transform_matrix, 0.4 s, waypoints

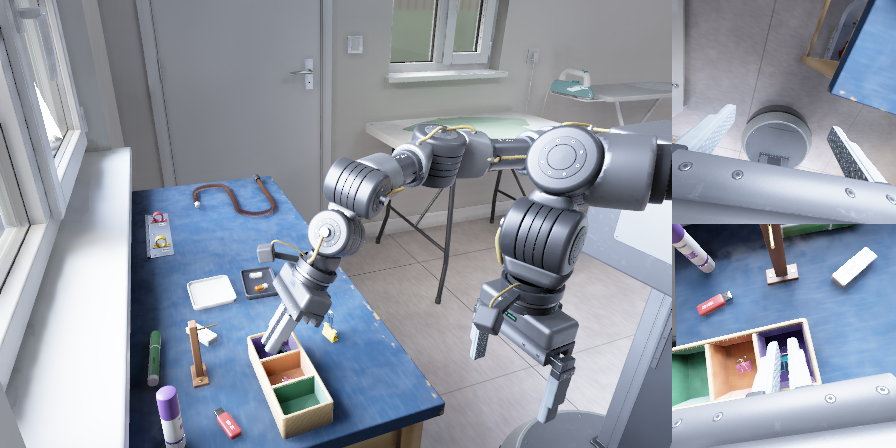R 812 -198 44, 54 -2 -84, -4 -100 0, 11. L 579 75 107, 0 0 -100, 0 -100 0, 110. Camera 990 387 545, -40 -81 -43, -90 44 1
right matrix: 0.838 -0.035 0.544 0.812 -0.029 -0.999 -0.019 -0.198 0.544 0.000 -0.839 0.044; gripper: 0.011
left matrix: 1.000 0.000 0.000 0.579 0.000 -1.000 0.000 0.075 0.000 0.000 -1.000 0.107; gripper: 0.110

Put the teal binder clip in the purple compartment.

right matrix: 0.839 -0.035 0.544 0.813 -0.029 -0.999 -0.019 -0.198 0.544 0.000 -0.839 0.029; gripper: 0.026
left matrix: 1.000 -0.001 0.000 0.579 -0.001 -1.000 0.000 0.076 0.000 0.000 -1.000 0.107
